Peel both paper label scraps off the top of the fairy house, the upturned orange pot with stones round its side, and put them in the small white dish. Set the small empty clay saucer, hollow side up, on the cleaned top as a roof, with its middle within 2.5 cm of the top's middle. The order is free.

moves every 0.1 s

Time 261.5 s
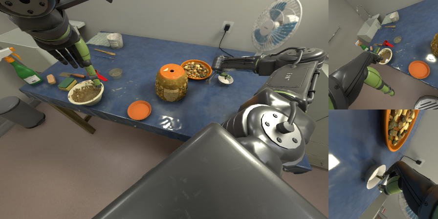C556 R604626402585553498481534592006t515532625i515561625m506544575r490540566l478539559e597552322 L446552318500600500561500420096t515512623i521394624m504394625r487393622l472396602e401512250

R503499499496502503500
R505499499491505506500
R507499499488506509500
R508500498487506510500i499501501
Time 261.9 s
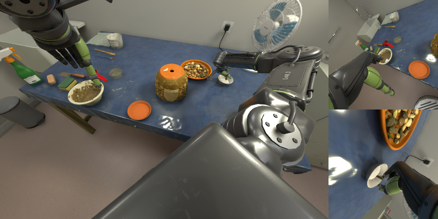C556 R606626402580559487483543589006t515532625i515561625m506544575r490540566l478539559e595552323 L446552318500600500561500420096t515512623i521394624m504394625r487393622l472396602e401512250

R509500497487507510500
R508500498488507510500
R506500498490506509500
R504500498492504507500i500499499
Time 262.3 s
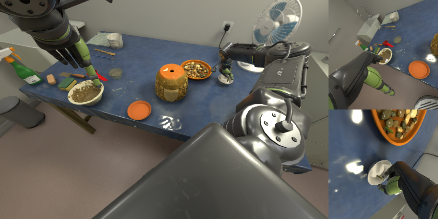C556 R609627401569565469483556581006t515532625i515563626m506544575r490540566l478539559e590551328 L446552318500600500561500420096t515512623i521394624m504394625r487393622l472396602e401512250

R502503498
R500505499
R498505499503497496500
R495503500506494492500e504504497
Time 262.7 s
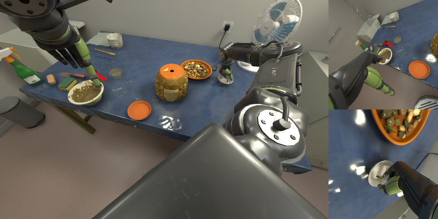C556 R609630401568565468483558580006t515532625i515561625m506544575r490540566l478539559e588552329 L446552318500600500561500420096t515512623i521394624m504394625r487393622l472396602e401512249

R493503501508493491500e507504493
R493503500511494492500
R495503499512496494500
R496502499511497497500
